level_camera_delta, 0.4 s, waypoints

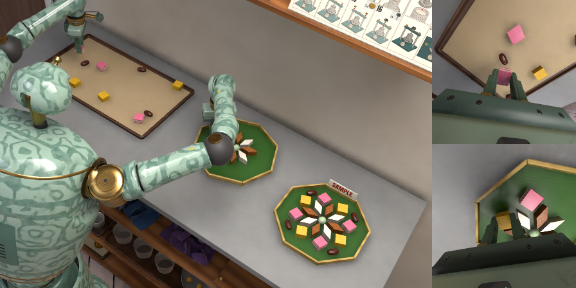R 107 1336 1259, 0 100 -1, 99 0 13, 26. L -422 1283 1610, -2 100 0, -1 0 -100, 25. Base. Camera 1377, 6 74 67, 100 -8 0

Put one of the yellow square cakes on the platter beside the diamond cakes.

R499514500500500500515 L500500500500500500498 B500500500
